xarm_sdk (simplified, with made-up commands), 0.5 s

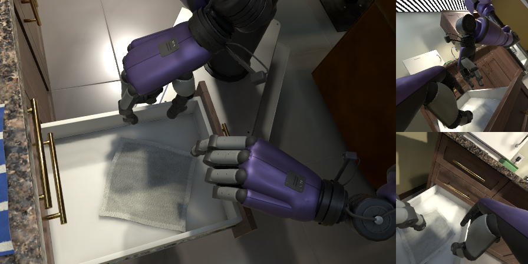R 543 -146 648, 9 3 -100, 54 -84 2, 43, tips 27 34 217, 26 130 219, 11 76 130, -17 70 115, -38 68 104. L 616 24 661, -6 -64 -77, 1 77 -64, 44, tips 26 -33 217, 29 -130 219, 8 -76 130, -17 -71 115, -37 -69 104. Camera 915 -58 1373, -45 4 -89, -29 94 19
right.set_servo_cartesian([543.4, -146.3, 648.4, 178.7, -5.0, 33.0])
right.set_gripper_position(219)
right.move_thumb(26.7, 33.6, 217.5)
right.move_index(26.4, 130.1, 219.5)
right.move_middle(10.8, 76.2, 130.2)
right.move_ring(-17.2, 70.2, 115.4)
right.move_little(-37.6, 68.1, 103.9)
left.set_servo_cartesian([616.3, 23.5, 661.4, -140.0, -2.3, 177.2])
left.set_gripper_position(220)
left.move_thumb(26.1, -33.4, 217.4)
left.move_index(29.1, -130.4, 219.4)
left.move_middle(8.3, -76.1, 129.7)
left.move_ring(-17.2, -70.8, 115.3)
left.move_little(-37.1, -68.5, 104.3)

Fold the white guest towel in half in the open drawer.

right.set_servo_cartesian([558.8, -116.5, 606.6, 179.8, -5.8, 23.1])
right.set_gripper_position(220)
right.move_thumb(26.6, 33.9, 217.4)
right.move_index(25.8, 130.2, 219.5)
right.move_middle(10.7, 76.2, 130.3)
right.move_ring(-18.1, 70.2, 115.7)
right.move_little(-37.2, 68.0, 103.8)
left.set_servo_cartesian([696.4, -37.1, 640.3, -160.5, -1.0, 180.0])
left.move_thumb(26.1, -33.4, 218.1)
left.move_index(28.4, -130.3, 219.3)
left.move_middle(9.3, -76.1, 129.6)
left.move_ring(-17.3, -70.8, 115.3)
left.move_little(-36.5, -68.5, 103.7)
